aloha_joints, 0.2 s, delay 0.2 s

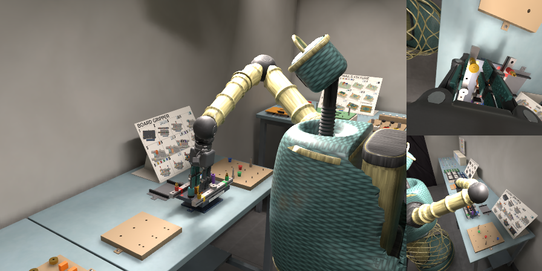R joints 124 28 70 131 -75 -70 8, 501 21 123, 10 1 -99, 99 -4 10, 30. Torso joints 577. Base. Camera -265 1153 783, 52 -79 -32, -83 -55 0
[2.160, 0.491, 1.221, 2.285, -1.301, -1.214, 0.135, 0.27, 0.577, 0.000, 0.000, 0.000]

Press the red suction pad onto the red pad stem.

[2.139, 0.506, 1.258, 2.233, -1.176, -1.263, 0.051, 0.27, 0.578, 0.000, 0.000, 0.000]
